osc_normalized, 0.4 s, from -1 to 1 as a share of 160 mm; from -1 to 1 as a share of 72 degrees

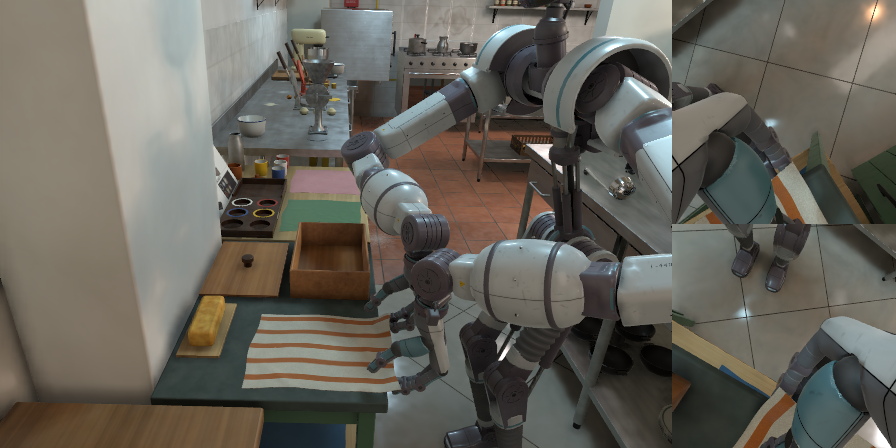R 469 177 22, 68 -12 -73, -72 13 -69, 39, tips 21 10 153, 30 69 155, 6 69 155. L 503 382 17, 68 -12 -73, 71 -12 69, 47, tips 21 -4 153, 30 -71 155, 6 -72 155. Camera 755 1120 727, -15 -89 -43, -99 16 2

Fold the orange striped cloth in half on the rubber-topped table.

[0.000, 0.000, 0.017, 0.000, 0.000, 0.000, 0.51, 0.000, 0.000, 0.000, 0.000, -0.034, 0.001, 0.000, -0.044, 0.001, 0.003, -0.002, 0.034, 0.000, 0.000, 0.000, 0.34, 0.000, 0.000, 0.000, 0.000, 0.043, 0.001, 0.000, 0.038, 0.001]
